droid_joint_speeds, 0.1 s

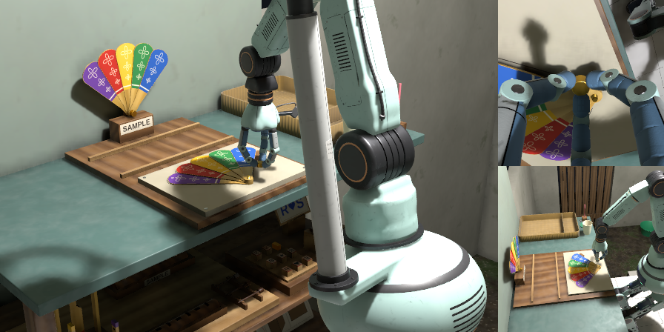R joints 7 2 128 2 40 -131, 328 -44 83, 0 -1 -100, -53 85 0, 14, tips 0 -15 146, 12 7 147, -14 8 146. Torso joints 154. Base. Camera -823 1080 773, 67 -63 -40, -69 -73 -1

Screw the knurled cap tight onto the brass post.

[-0.21, -0.03, 0.04, -0.04, -0.05, -0.40, 1.00, 0.000, 0.000, 0.000, 0.000, 0.000, 0.000, 0.000, 0.000, 0.000, 0.000, 0.000, 0.000, 0.00]
